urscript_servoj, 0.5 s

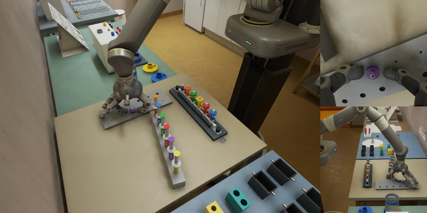R joints -16 57 -15 87 8 45 -2, 669 60 18, 1 0 -100, 95 -31 0, 36, tips 0 -31 158, 30 125 157, 0 29 160, -30 125 157. Torso joints 871. Base. Camera 727 634 599, -22 -68 -70, -94 34 -4
servoj([-0.2764, 0.9869, -0.2560, 1.5248, 0.1470, 0.7783, -0.0328])
rq_move(195)
set_thumb([0.000, -0.031, 0.158])
set_index([0.030, 0.125, 0.157])
set_middle([0.000, 0.029, 0.160])
set_ring([-0.030, 0.125, 0.157])
set_torso([0.871])
set_base([0.000, 0.000, 0.0000])

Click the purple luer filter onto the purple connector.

servoj([-0.2762, 0.9887, -0.2558, 1.5250, 0.1476, 0.7760, -0.0326])
rq_move(219)
set_thumb([0.000, -0.025, 0.158])
set_middle([0.000, 0.020, 0.160])
set_base([0.000, 0.000, -0.0002])
